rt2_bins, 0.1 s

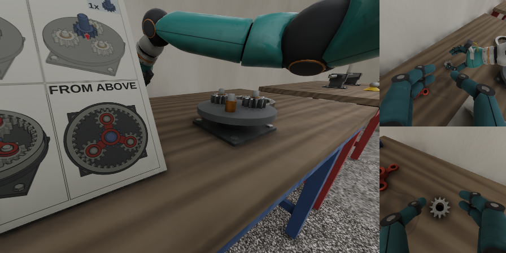R 707 96 73, 57 50 -65, 74 -65 14, 64, tips 0 -41 145, 12 39 146, -12 40 147. L 595 195 230, 69 -32 -65, -42 -91 -1, 29, tips 0 24 145, 12 -23 146, -12 -23 147. Base. Camera 192 -18 139, 90 -18 -39, -20 -98 0

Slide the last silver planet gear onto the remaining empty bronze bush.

0 128 128 124 128 127 128 126 128 128 128 128 128 128 128 128 128 128 128 128 128 128 128 196 128 128 128 128 128 128 128 128 128 128 128 128
